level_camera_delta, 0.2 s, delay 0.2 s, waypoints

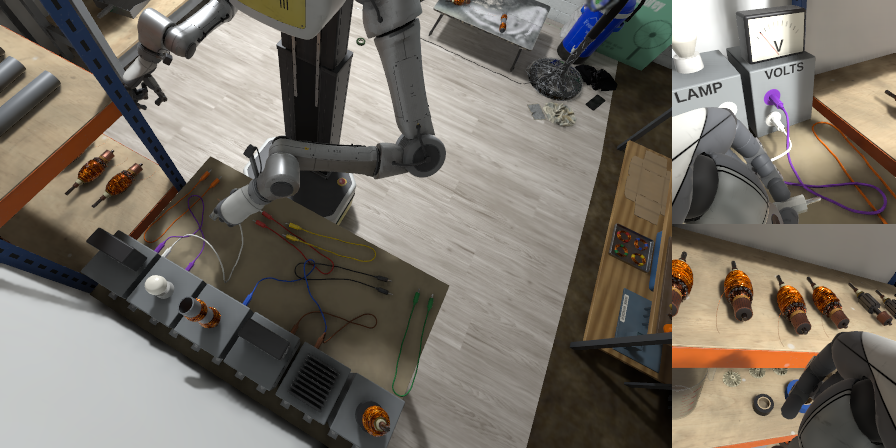R -509 873 756, 9 98 -19, -90 0 -44, 13, tips 16 30 122, 18 72 124, 7 47 80, -11 44 71. L -227 824 394, -38 85 37, 66 -3 75, 0, tips 18 -40 122, 19 -62 123, 7 -49 68, -11 -47 60. Base. Camera 1720, 7 92 39, 100 -8 0

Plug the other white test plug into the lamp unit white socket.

R500500500499500499501t500499500i500500500m500500499r500500498 L490496485500470499500t502480491i504519489m500501500r500501501 B500499500
